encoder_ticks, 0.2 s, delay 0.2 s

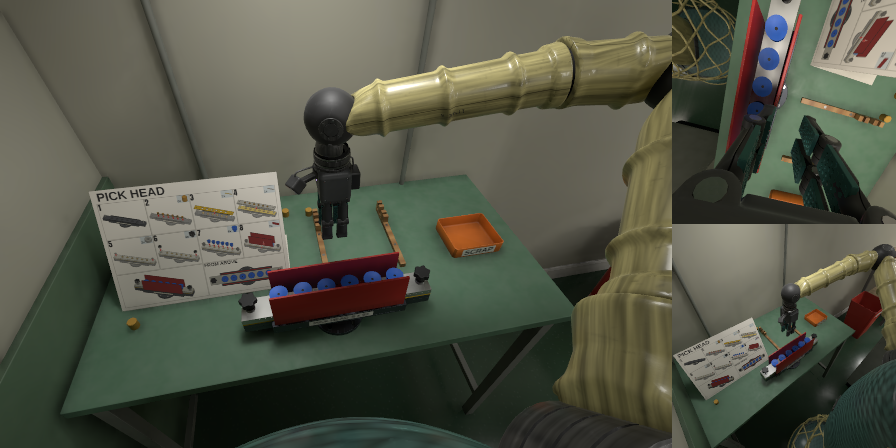R joints 122 55 62 127 103 78 -11, 577 -207 1109, 0 0 -100, 98 -20 0, 31. Torso joints 723. Base. Head -22 44. Camera 127 -33 1575, 67 -27 -70, -38 -93 0
3432,2668,2757,3496,3225,2941,1919,31,723,0,0,2048,1797,2549

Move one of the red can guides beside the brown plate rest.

3424,2668,2747,3498,3207,2931,1923,31,723,0,0,2048,1798,2549
